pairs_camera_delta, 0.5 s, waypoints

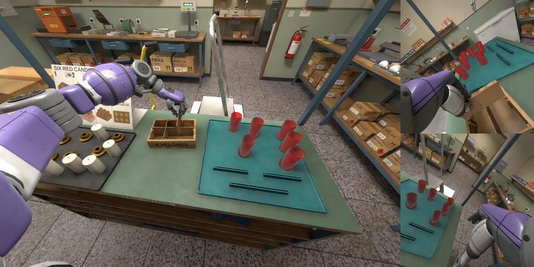R 438 51 233, 0 70 71, 32 -68 66, 96, tips 15 -12 123, 21 106 124, 4 106 125, -13 107 122. L -97 -86 615, 10 69 71, -99 11 4, 0, tips 15 -40 124, 24 -52 126, 6 -53 125, -10 -42 56. Base. Camera 509, 0 -70 -72

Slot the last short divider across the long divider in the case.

R: position x=+0 y=+0 z=+0 | L: position x=+0 y=+15 z=+15 rotation rx=-1.2 ry=+0.0 rz=+0.0 thumb thumb_x=+3 thumb_y=-20 thumb_z=-8 index index_x=-3 index_y=+11 index_z=-5 middle middle_x=-1 middle_y=+8 middle_z=-5 ring ring_x=+0 ring_y=+1 ring_z=+0 | base forward=+0 left=+0 turn_left=+0.0
